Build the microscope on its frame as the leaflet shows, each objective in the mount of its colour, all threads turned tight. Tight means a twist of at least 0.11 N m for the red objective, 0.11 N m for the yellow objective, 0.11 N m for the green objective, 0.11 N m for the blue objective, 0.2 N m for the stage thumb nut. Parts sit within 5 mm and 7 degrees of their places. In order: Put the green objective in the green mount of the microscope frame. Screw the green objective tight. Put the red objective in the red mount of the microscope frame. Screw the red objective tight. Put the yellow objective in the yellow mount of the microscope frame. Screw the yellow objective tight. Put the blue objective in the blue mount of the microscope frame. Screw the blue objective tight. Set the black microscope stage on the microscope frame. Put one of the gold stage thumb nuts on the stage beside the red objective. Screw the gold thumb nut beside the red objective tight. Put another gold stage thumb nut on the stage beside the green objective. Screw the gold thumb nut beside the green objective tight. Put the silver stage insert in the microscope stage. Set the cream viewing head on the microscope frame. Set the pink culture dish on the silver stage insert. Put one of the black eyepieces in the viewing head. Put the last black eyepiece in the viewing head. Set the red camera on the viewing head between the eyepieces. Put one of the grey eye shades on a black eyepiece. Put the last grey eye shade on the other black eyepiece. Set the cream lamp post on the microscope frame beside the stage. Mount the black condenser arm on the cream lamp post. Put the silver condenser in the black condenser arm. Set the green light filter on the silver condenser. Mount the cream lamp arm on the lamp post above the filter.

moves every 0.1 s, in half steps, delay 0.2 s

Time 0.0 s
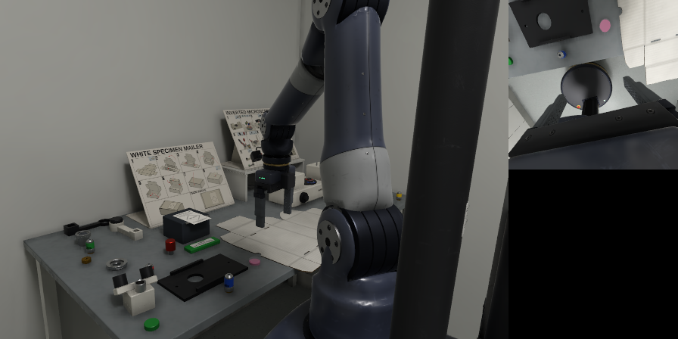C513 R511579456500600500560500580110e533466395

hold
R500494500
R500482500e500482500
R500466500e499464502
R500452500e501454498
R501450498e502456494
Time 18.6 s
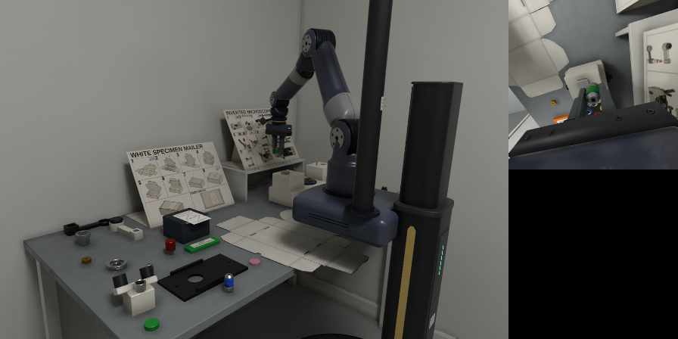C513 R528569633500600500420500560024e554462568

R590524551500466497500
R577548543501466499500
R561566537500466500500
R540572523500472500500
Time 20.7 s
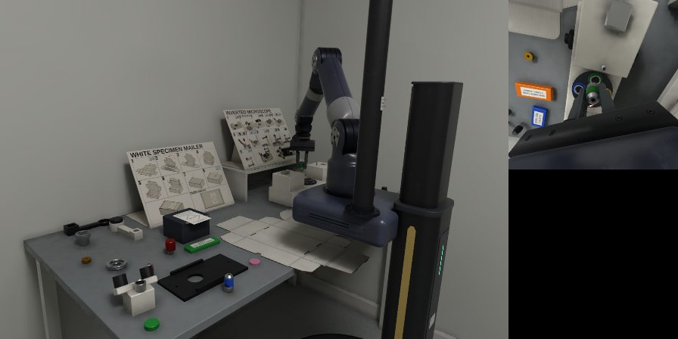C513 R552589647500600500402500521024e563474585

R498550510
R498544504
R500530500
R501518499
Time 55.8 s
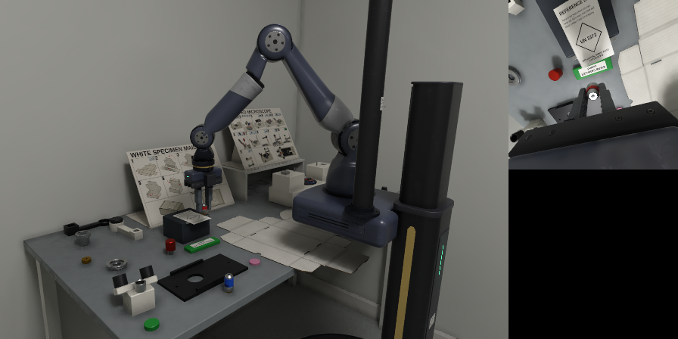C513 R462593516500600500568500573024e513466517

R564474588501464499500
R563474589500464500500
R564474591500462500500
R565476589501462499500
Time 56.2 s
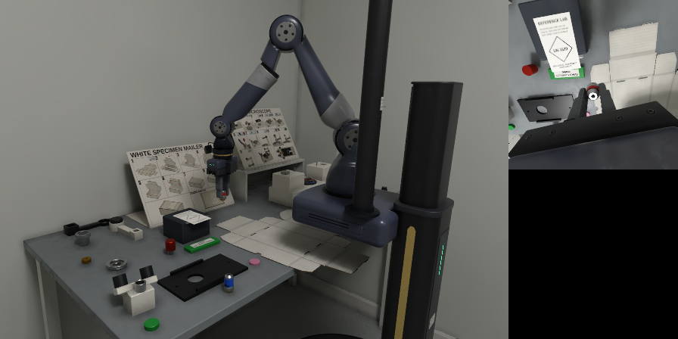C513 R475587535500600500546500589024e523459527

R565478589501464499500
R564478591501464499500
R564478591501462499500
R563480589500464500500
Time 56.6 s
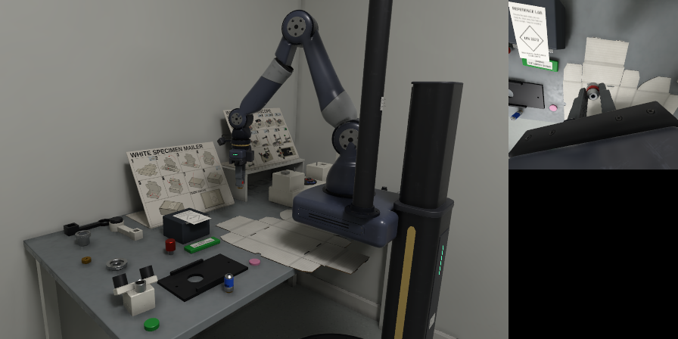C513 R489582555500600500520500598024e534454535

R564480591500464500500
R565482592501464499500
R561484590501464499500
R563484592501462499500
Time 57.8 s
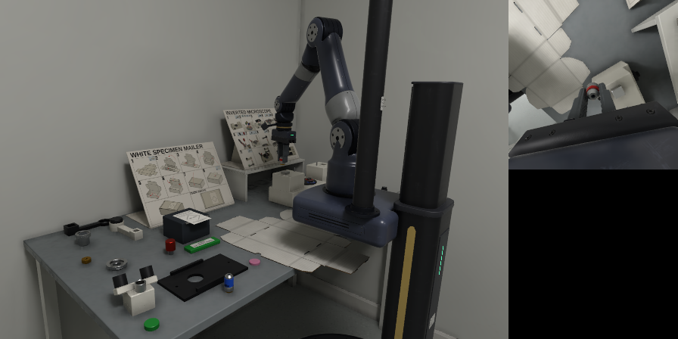C513 R530573613500600500441500581024e555455558

R565500592500464500500
R564502591500462500500
R563506589501462499500
R561512588503464500500
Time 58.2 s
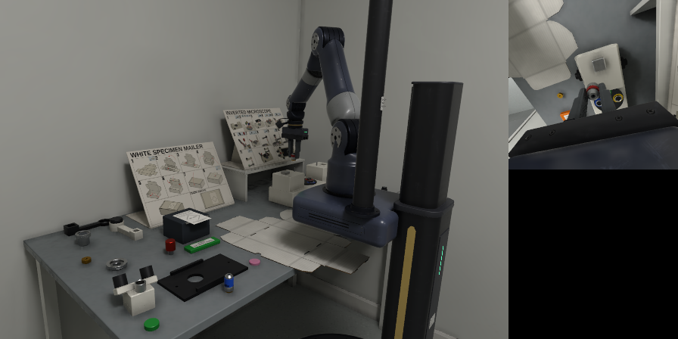C513 R544573634500600499421500561024e560462570

R561518588501464501500
R561528585500464500500
R557540578501464499500
R543550558501470499500
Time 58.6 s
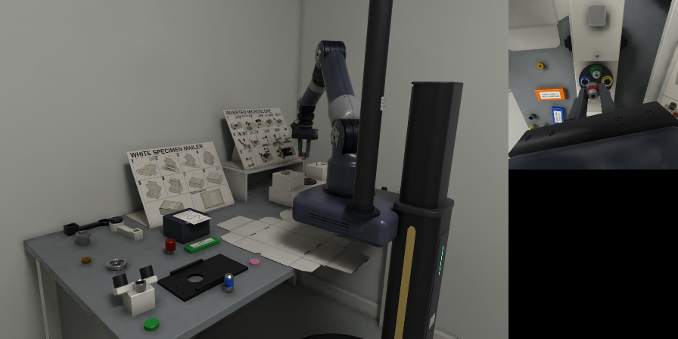C513 R557578653499600499407500537024e566472583

R527554538501478499500
R511540517
R503520503
R501506499
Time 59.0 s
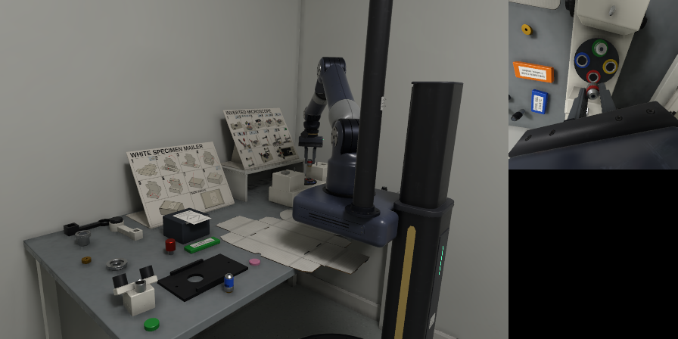C513 R563588663500600500402500522024e569483592

hold
hold
hold
R500498497500498500500
hold
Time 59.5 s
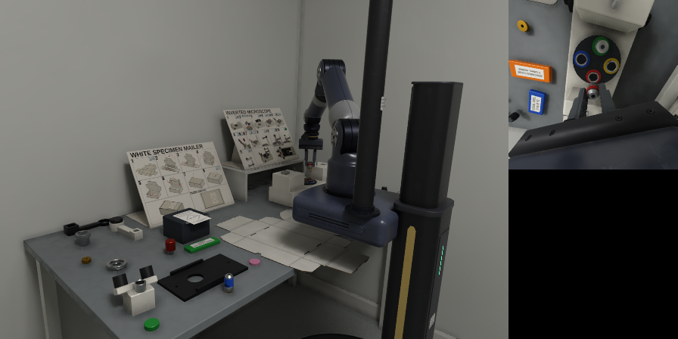C513 R564589663500600500402500522024e569484592

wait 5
R499498496
hold
hold
hold
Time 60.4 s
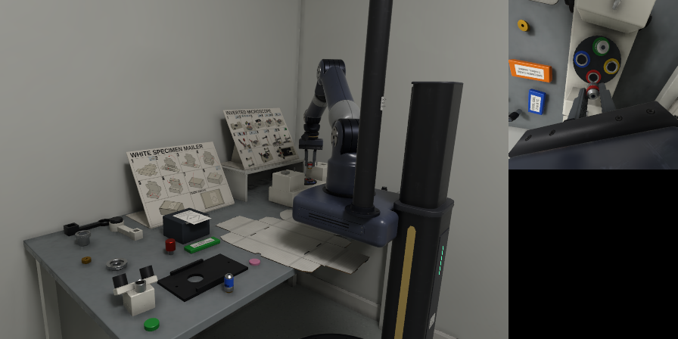C513 R563590662500600500402500521024e569483592

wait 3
R499520499
R499542499
R499548499
R500542497
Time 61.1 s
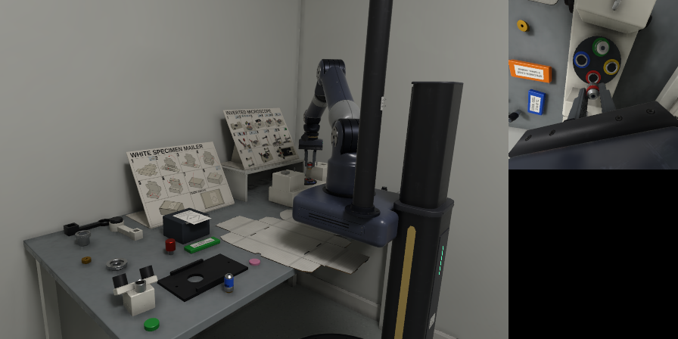C513 R563593662500600500402500521024e568486594

R500530497
R501518499
R500510500
R501510499
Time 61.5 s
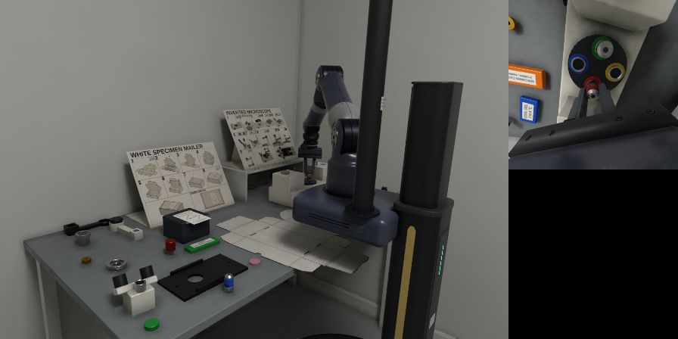C513 R563601662500600500402500521024e568490596

hold
R499504499
hold
hold
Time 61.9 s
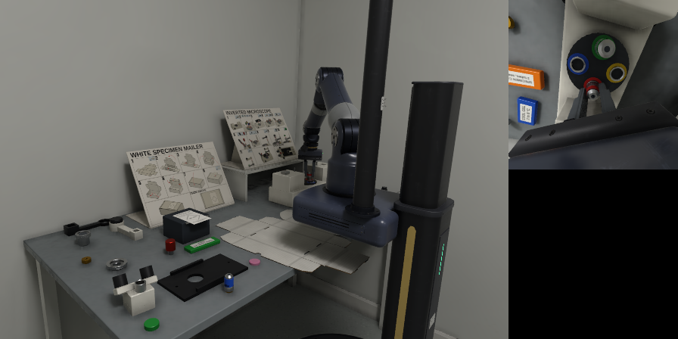C513 R563602663500600500402500521024e568491597

R499504499501546501500
R499504499501592501500
R499504499501612501500
R499504499501610501500
R499504499501610501500
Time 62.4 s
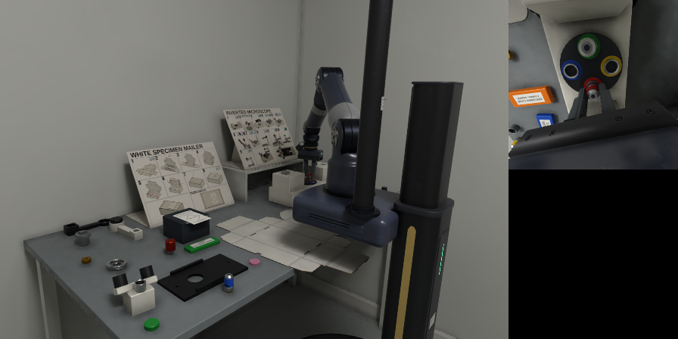C513 R564602662500600500427500568024e568490597

R499504499500612500500
R499504499500614500500
R499504499501612501500
R499504499501610501500
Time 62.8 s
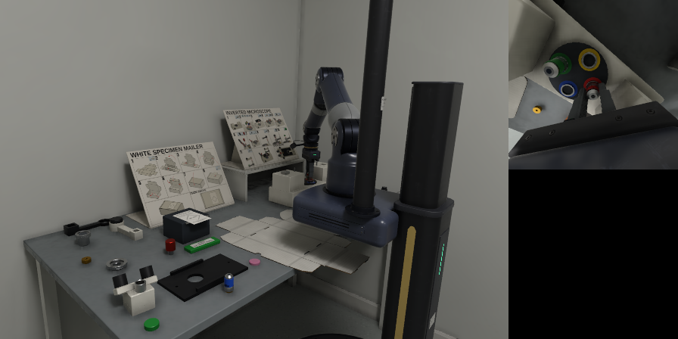C513 R564602662500600500500500600024e568491597

R500504500500612500500
R500504500501612499500
R500504500503614500500
R500504500503612500500
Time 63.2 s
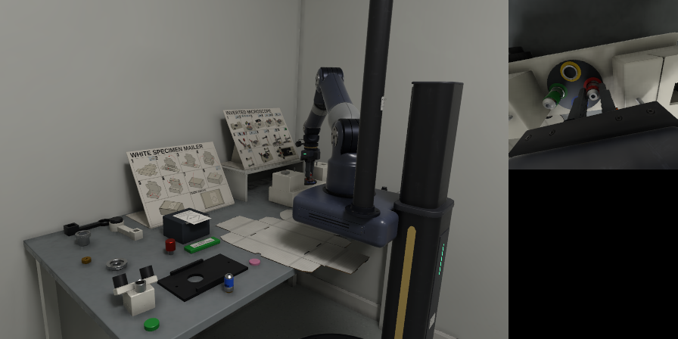C513 R564602662500600500573500568024e568491597

R500504500500610500500
R500504500500612500500
R500504500501610499500
R501504499503612500500
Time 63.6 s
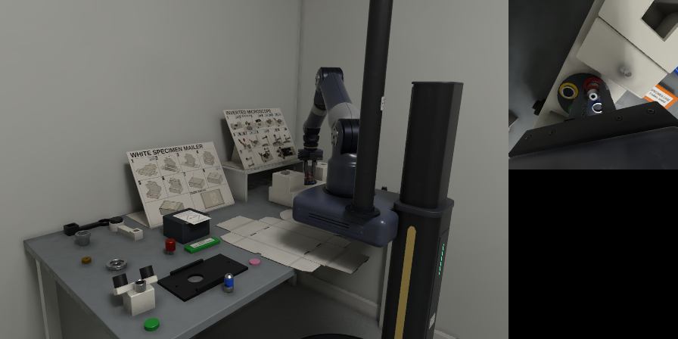C513 R563602662500600500600500492024e568491597

R501504499503612500500
R501504499500612500500
R501504499500612500500
R500504497500612500500
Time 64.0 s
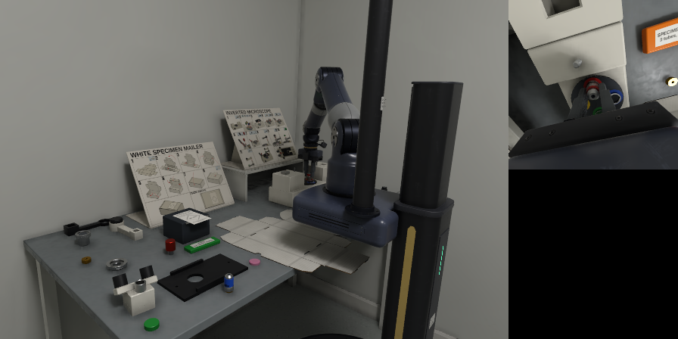C513 R563602662500600500562500422024e568490597

R500504497500612500500
R500504497500610500500
R500504497500612500500
R500504497501612499500
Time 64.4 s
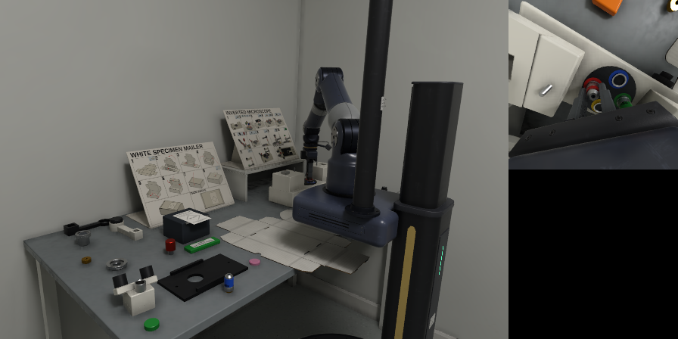C513 R563602662500600500485500401024e568491597

R500504497501612499500
R500504497501612501500
R500504497501604501500
R500504497500566500500
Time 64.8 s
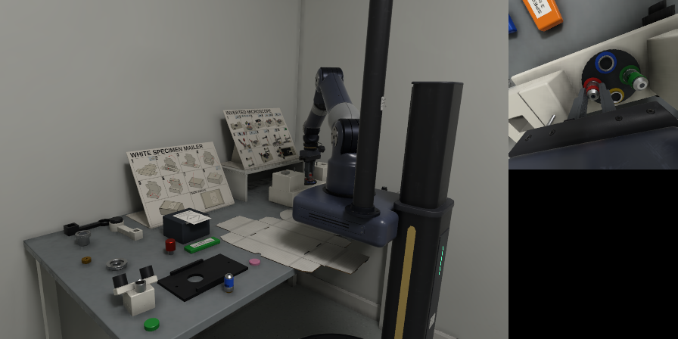C513 R563603663500600500417500444024e568491597

hold
R500504497500506500500
hold
hold
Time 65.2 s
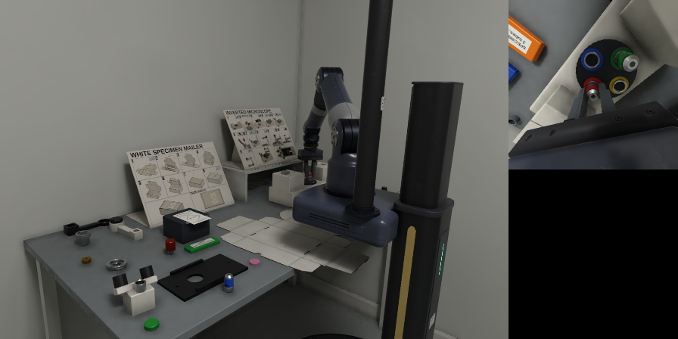C513 R563603663500600500404500471024e569490597

R500504497500500500510
R500504497500500500508
hold
hold
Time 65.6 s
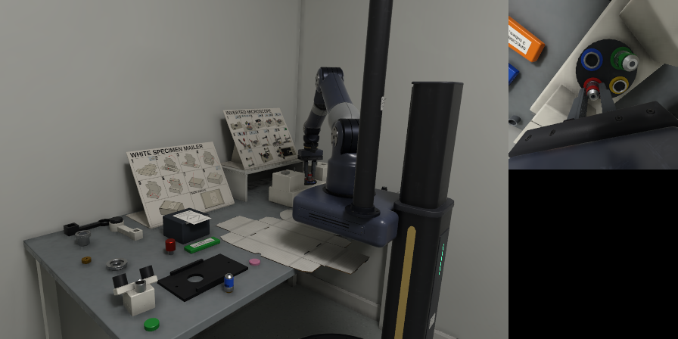C513 R563603662500600500404500471032e568491597

R500498497500492500500
R500498497500454500500
R499498499500414500500
R500498500500394500500
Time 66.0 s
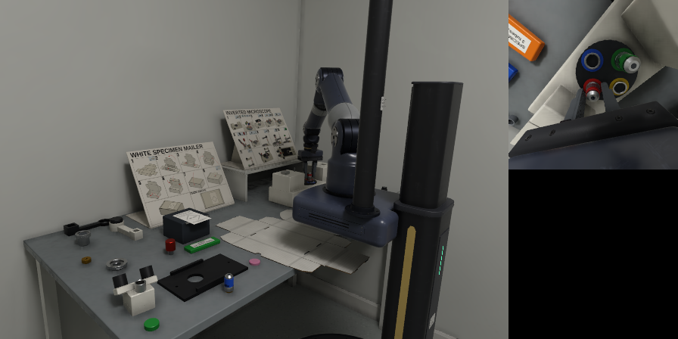C513 R563603662500600500410500457032e568491597

R501498499500388500500
R503498497500390500500
R500498497500388500500
R500498497500388500500
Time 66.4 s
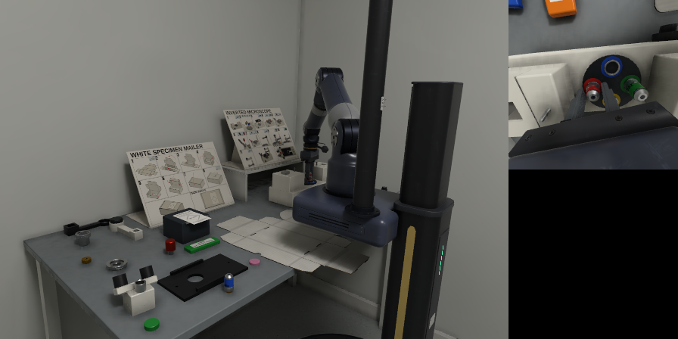C513 R563603662500600500468500405032e568491597

R501498499500390500500
R501498499500388500500
R500498500500390500500
R499498499500388500500
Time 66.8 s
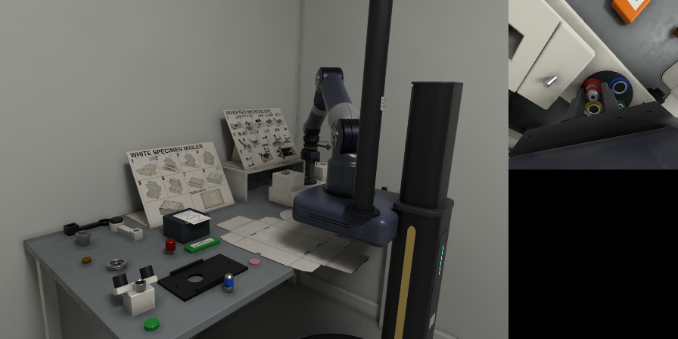C513 R564603662500600500549500413032e569491597

R500498497500388500500
R500498497500390500500
R501498499500388500500
R500498500499390499500
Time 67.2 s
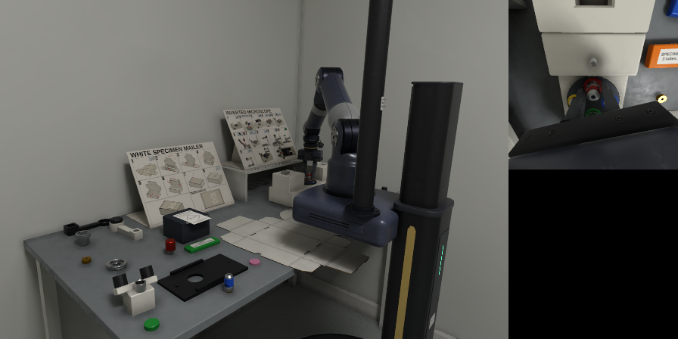C513 R563603662500600500598500478032e569490597

R500498500499390499500
R499498499500390500500
R500498497500388500500
R501498499500390500500
